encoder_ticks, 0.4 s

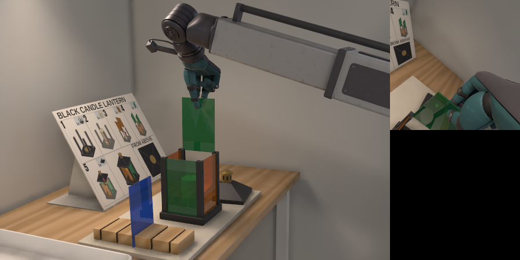R joints -8 106 242 -39 -101 78, 772 -20 1072, 0 -3 -100, 18 -98 3, 0, tips 15 42 121, 23 53 121, 6 53 122, -8 29 64, -17 31 56. Torso joints 570. Camera 39 1018 1256, 57 -80 -20, -81 -58 -2
1962,3254,242,1602,900,2932,0,15,42,121,23,53,121,6,53,122,-8,29,64,-17,31,56,570

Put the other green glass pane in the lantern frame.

1961,3244,238,1603,907,2939,0,21,79,96,19,34,112,4,33,109,-9,29,63,-17,31,57,570
